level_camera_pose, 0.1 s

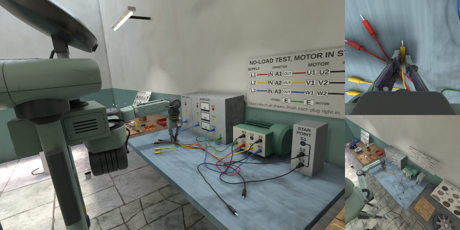R -24 416 1103, -7 99 15, 92 0 38, 11. Base. Camera 437, -2 23 97, 100 8 0
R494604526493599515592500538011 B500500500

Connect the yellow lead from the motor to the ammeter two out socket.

R495603526494599515593500537000
